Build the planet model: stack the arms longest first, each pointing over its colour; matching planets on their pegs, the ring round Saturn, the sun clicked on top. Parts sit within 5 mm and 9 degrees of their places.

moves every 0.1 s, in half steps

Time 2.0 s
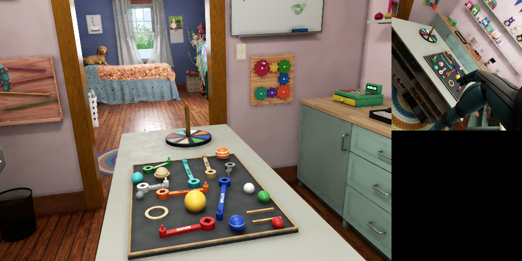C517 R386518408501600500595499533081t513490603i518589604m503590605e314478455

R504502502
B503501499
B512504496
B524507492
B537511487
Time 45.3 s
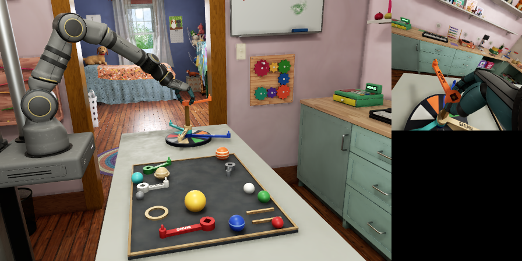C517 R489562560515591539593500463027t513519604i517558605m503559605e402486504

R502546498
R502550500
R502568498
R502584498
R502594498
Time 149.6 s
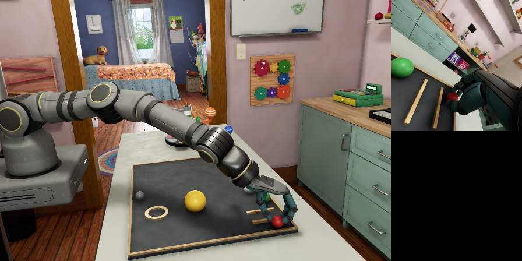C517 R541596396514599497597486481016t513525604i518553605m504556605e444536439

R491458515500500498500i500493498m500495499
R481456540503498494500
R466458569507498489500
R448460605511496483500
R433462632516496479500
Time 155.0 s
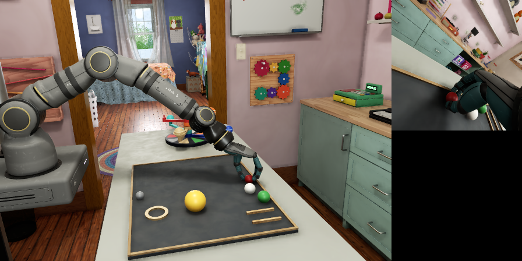C517 R535597451513599496594486470020t513523605i518555605m504556605e437514463

Rm500496498
R500496500t502516495i499488497m500494499
R500484498t501509498i500491498m500495499
R500466498
R500446498t501510497
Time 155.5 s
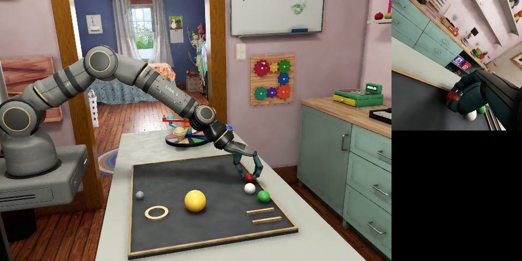C517 R535596451513599496594486470018t513525604i518555605m503556605e436512462

R493434511t501511497
R480430528
R463434557t500505499i499497499m500498500
R443438589t500503499i500498500m500499500
R429446612t499495503i500502502m500498502
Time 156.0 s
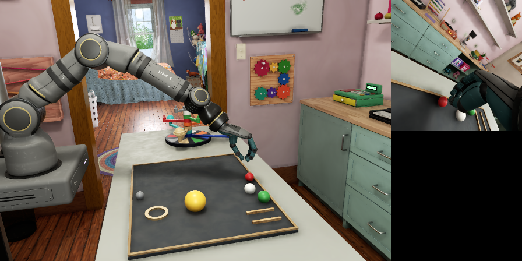C517 R532584456513599496594486470002t514534602i517547603m504552604e430504465

R439462593t499496503m500498501
Rt499494502i500503501m500501501
R482492524t501506498i500495499m500498499
Rt500501500i500501500m500499500
R498502502500498500500t501507498i500497499m500497499
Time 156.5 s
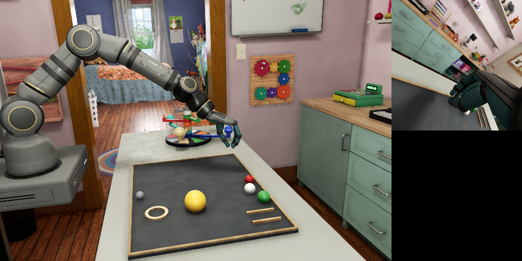C517 R524578469513599496594486470002t513533603i518547604m504550605e423499472

Rt501511496i500494497m500496498
Rt502515494i499490496m500495498
Rt501511495i499493497
Rt500489503i500505502m500505502
R500494498t500483503i501511502m500511502
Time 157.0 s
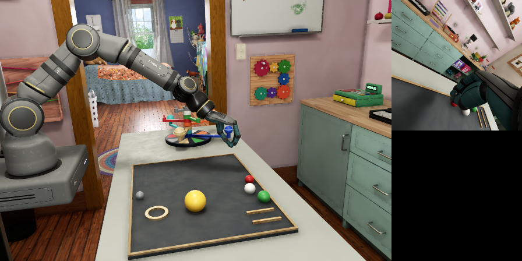C517 R524578470513599496595486471000t513538602i517546604m503546603e423499472

R500482498t500479503i501516502m500516502
R505476492500504500500t500483501i500515500m500514500
R512474481500508500500m500509500
R521492464500522500500
R532514449500538500500
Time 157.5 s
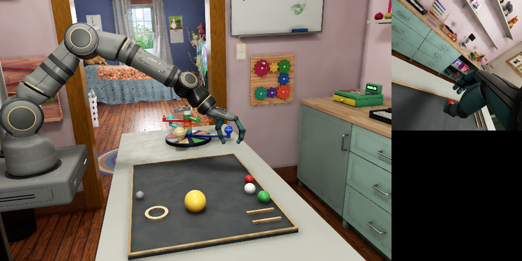C517 R525574468513599495594486468036t513515604i518564605m503564605e423498470

R541542434500556500500
R548564426500570500500
R548576426500570500500
R543582432500562498500
R532574449500544498500
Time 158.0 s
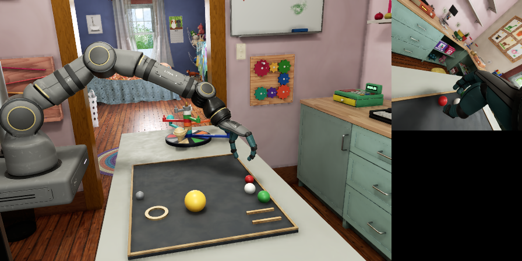C517 R533584455510599491574487434037t513515604i518565605m503564605e434513473

R519562464
R510542481
hold
hold
hold
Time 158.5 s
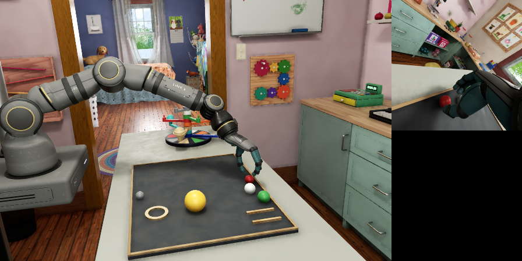C517 R535592450509599489566486426037t513515604i518565605m503564605e438522472

R500504500
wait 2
R500506500
R500510498
R500520498
R500530500
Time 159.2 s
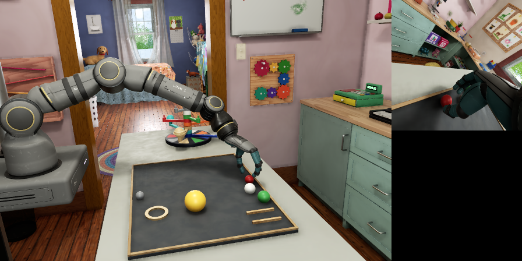C517 R535593450510599489566486426037t513515604i518565605m503564605e438523472

R500534500
R500532500500500502500
hold
R500514498
hold
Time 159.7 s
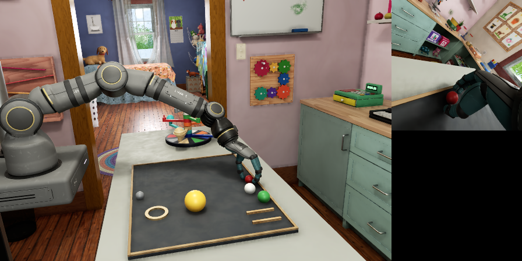C517 R535598450509599489566486426037t513515604i518565605m503564605e439525472

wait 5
Rt500499500
hold
hold
Rt500504500i500497500m500496500
Rt500509500i500491500m500491500
Rt500512500i500489500m500488500
Rt500511500i500489500m500488500
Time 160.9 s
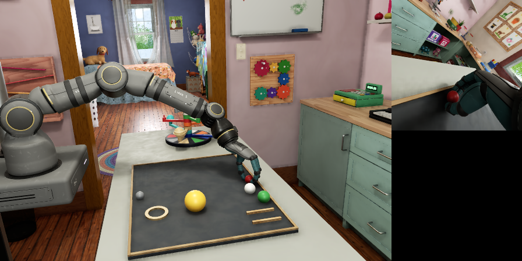C517 R535598450509599490566486426023t513522604i518557605m503556605e439526472

Rt500501500i500499500m500500499
Rt501508497i500497498m500500498
Rt501515495i500493497m500498498
Rt502517494i499490497m500495498
Rt501517495i499488497m500493498
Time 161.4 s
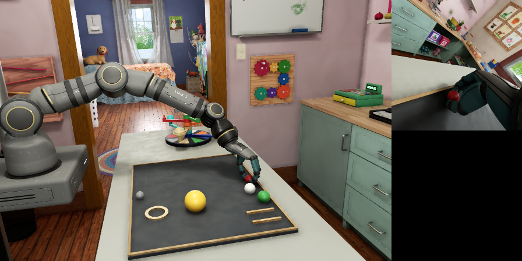C517 R535598450509599489566486426019t513524604i518556605m503556605e439526472

hold
Ri500487496m501493498
hold
hold
R500490498
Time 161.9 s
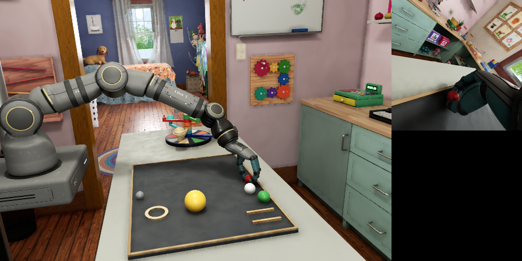C517 R535598450509599489566486426018t513524604i518555605m504555605e439526472

R500476498
R500454498
R496438502
R488430519
R473430540500498500500
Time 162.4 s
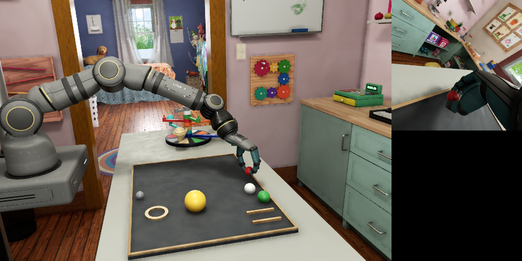C517 R535590451509599490566486426018t513524604i518555605m504555605e438521472

R452436574500496500500
R434440602500492500500
R418446625500486500500
R411452636500480500500
R405456642500476500500
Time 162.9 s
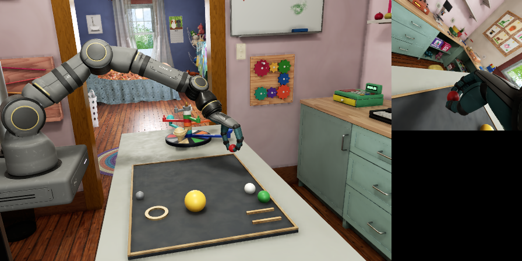C517 R524578469510599490571486431018t513524604i518555605m504555605e426508481

R405460642500474502500t503517494i499489497m500494498
R404462644500474502500
R404462644500474502500
R404462644500472502500
R406462644502472500500
